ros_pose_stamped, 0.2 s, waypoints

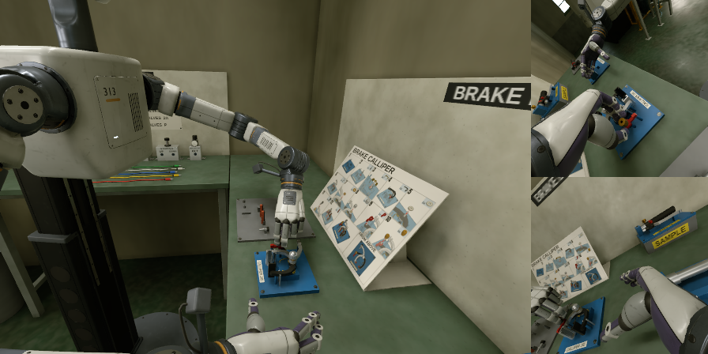R 538 -264 84, 18 91 -36, 98 -20 0, 96, tips 15 -12 123, 21 106 124, 4 106 125, -13 107 122, -28 104 102. L 534 -23 69, 0 1 -100, 7 100 1, 19, tips 15 -30 124, 24 -64 125, 6 -64 125, -10 -40 66, -21 -39 59. Base. Camera 520 -575 474, -6 93 -37, 100 8 2
right_pose: {position: {x: 0.5377, y: -0.2642, z: 0.0841}, orientation: {x: -0.638, y: -0.524, z: -0.437, w: 0.357}}
right_gripper: {position: 0.0960}
right_thumb: {thumb_x: 0.0150, thumb_y: -0.0120, thumb_z: 0.1231}
right_index: {index_x: 0.0211, index_y: 0.1057, index_z: 0.1242}
right_middle: {middle_x: 0.0040, middle_y: 0.1063, middle_z: 0.1253}
right_ring: {ring_x: -0.0125, ring_y: 0.1067, ring_z: 0.1216}
right_little: {little_x: -0.0281, little_y: 0.1044, little_z: 0.1022}
left_pose: {position: {x: 0.5339, y: -0.0228, z: 0.0690}, orientation: {x: -0.033, y: -0.999, z: -0.005, w: 0.002}}
left_gripper: {position: 0.0190}
left_thumb: {thumb_x: 0.0149, thumb_y: -0.0302, thumb_z: 0.1238}
left_index: {index_x: 0.0241, index_y: -0.0640, index_z: 0.1251}
left_middle: {middle_x: 0.0063, middle_y: -0.0643, middle_z: 0.1248}
left_ring: {ring_x: -0.0099, ring_y: -0.0403, ring_z: 0.0662}
left_little: {little_x: -0.0215, little_y: -0.0386, little_z: 0.0590}
base: {forward: 0.0000, left: 0.0000, turn_left: 0.000}

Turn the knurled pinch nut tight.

right_pose: {position: {x: 0.5378, y: -0.2642, z: 0.0840}, orientation: {x: -0.638, y: -0.524, z: -0.436, w: 0.357}}
right_index: {index_x: 0.0211, index_y: 0.1056, index_z: 0.1243}
right_ring: {ring_x: -0.0126, ring_y: 0.1067, ring_z: 0.1216}
left_pose: {position: {x: 0.5313, y: -0.0239, z: 0.0688}, orientation: {x: 0.165, y: -0.986, z: -0.001, w: 0.003}}
left_gripper: {position: 0.0191}
left_thumb: {thumb_x: 0.0149, thumb_y: -0.0307, thumb_z: 0.1239}
left_index: {index_x: 0.0241, index_y: -0.0632, index_z: 0.1251}
left_middle: {middle_x: 0.0059, middle_y: -0.0641, middle_z: 0.1248}
left_ring: {ring_x: -0.0099, ring_y: -0.0402, ring_z: 0.0659}
left_little: {little_x: -0.0214, little_y: -0.0386, little_z: 0.0594}
